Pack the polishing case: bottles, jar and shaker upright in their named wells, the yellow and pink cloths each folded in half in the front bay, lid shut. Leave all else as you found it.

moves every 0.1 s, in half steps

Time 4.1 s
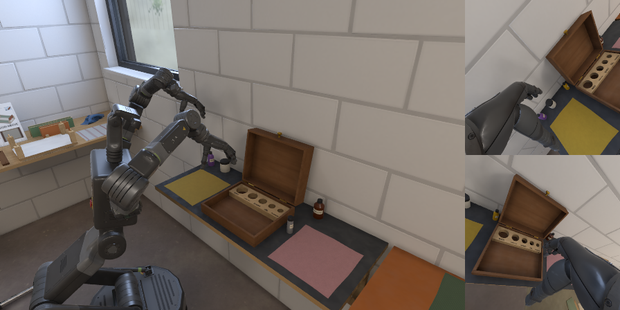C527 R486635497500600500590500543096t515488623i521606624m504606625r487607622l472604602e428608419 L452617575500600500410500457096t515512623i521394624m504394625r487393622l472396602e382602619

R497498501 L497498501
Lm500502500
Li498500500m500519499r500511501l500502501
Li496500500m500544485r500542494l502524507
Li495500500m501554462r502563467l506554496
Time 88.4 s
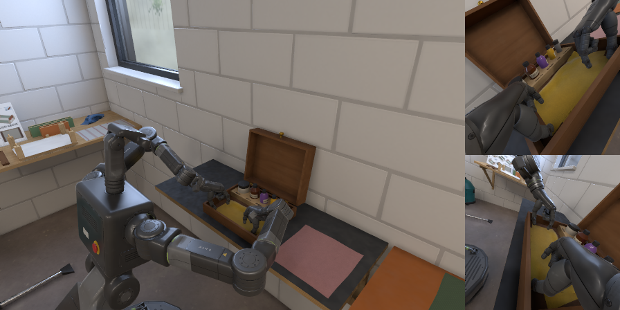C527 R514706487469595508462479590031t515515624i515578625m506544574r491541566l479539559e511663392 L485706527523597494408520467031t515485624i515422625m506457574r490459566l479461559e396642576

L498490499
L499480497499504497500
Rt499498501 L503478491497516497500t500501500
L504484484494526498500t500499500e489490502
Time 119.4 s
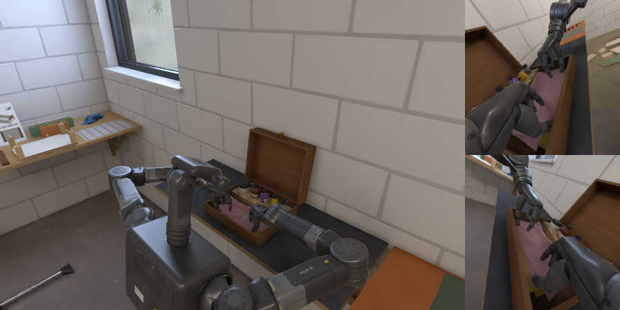C527 R519706490479595524484473595021t515522624i515573626m506544574r490540566l479539559e578656392 L489706517523595478405527517020t515478625i515428626m506457575r490460566l479461559e382660511

R505500491t500497500 L494500504t500502500
R508500490 L493498506
R508500490t499496501 L491498507t499504500
R508500490t499495501 L492498505
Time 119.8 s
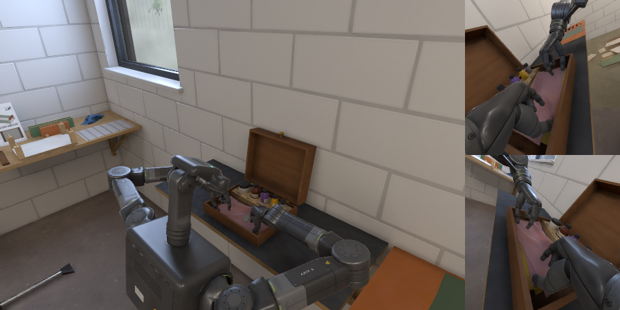C527 R520706489478595524484473595020t516523624i515573626m506544574r490540566l479539559e579656390 L488706518523595478405527517020t516477625i515428626m506457575r490460566l479461559e381660511

R506498489t498495501 L494496504
R505488493t498494501e499484496 L497488503t498504500
R503474497 L499474502
R507450505t498495500 L506448507
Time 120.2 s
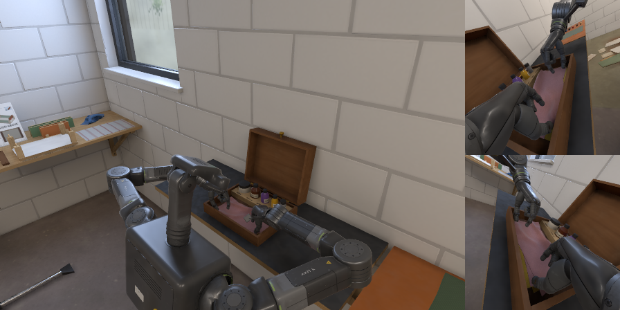C527 R521704488479595524484473595024t515519625i515573626m506544574r490540566l479539559e579654389 L487704520523595478405527517023t515481625i515428626m506457575r490460566l479461559e381660511

R512434509500502500500t500505500i500496500 L513434511500498500500t500497500i500503500
R515440512496512499500t500509499i499494499 L516440514502488505500t501494500i500506500
R515460512489524496500e485458518 L516462514504474512500
R514474514487534495500i500496499m500500499e480458527 L515474516505466515500t500495500e507482505
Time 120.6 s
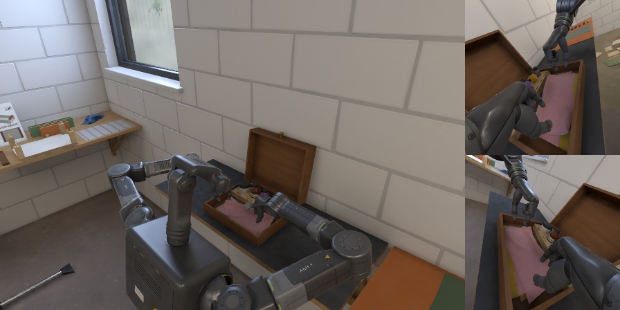C527 R524694491481596522491476597015t515525624i515568625m506544574r490540566l479539559e577646390 L489693523522596481403524509016t515476624i515433626m506457575r490460566l479461559e383658512

R516476514488536493500t501508498i501492498m500500498r500500498l500501498 L515478518506464513500t500496499i500504499m500500499e509478505
R516478514488536493500t500501500i501500500m499500500r501500500l500501500 L517478519506466513500t501491498i501509498m500500498r500500498l500500498e516476504
R517480513485536494500t501506499i501496500m500500499r500500499l500500499 L517480519505464515500t500499500i500501500m500499500r500500501l501500500e521474506
R518480515485536494500t499497501i499503501m500500501r500500501l500500501 L518480520505464515500i499497501r500500501l500500501
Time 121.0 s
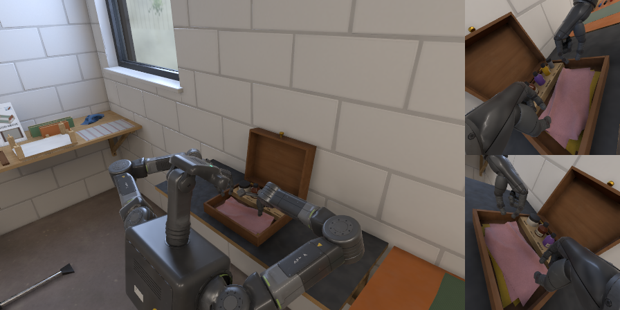C527 R527690494489598517512484598009t515530624i516564624m506543573r490540565l478540559e572638396 L492690527517598488402516489007t516470623i516439624m506457573r490460565l479461559e386653513

R518478515485534494500t500503500i500498500 L518478520507464515500i499495501m500500501l500500501
R518476515485534494500t500496501i499503501 L517478519507466515500
R518478515485536494500 L517478519505464515500
R516480514488534493500 L516480521506466513500
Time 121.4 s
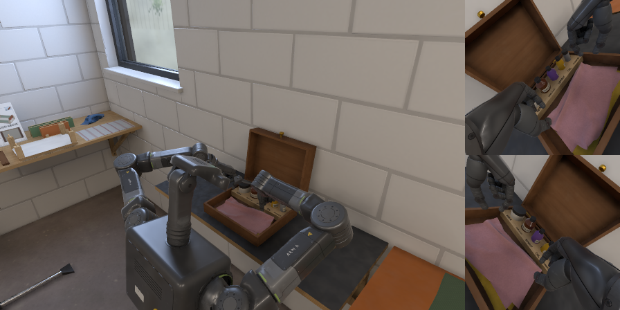C527 R531686497496600507538495592011t515528624i515566626m506543574r490540566l478539559e566632403 L495686532507600496407505463012t515473624i515434625m506457574r490460566l479461560e392647515

R516482514488532493500e460472534 L517480519506468513500
R514484509491524497500 L512484513505474510500
R509488505492516497500 L508488507504482506500
R504494499496508499500 L504494501501492503500
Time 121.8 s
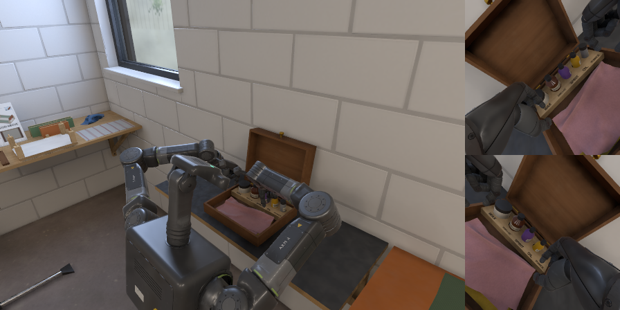C527 R534684499499600501553500585013t515527625i515566626m506543574r490540566l478539559e560628408 L498683536501600499415501447012t515473624i515434626m506457574r490460566l479461560e398642516

hold
hold
R499498497
hold
R503496491 L499492497502502501500t500495500i500505500
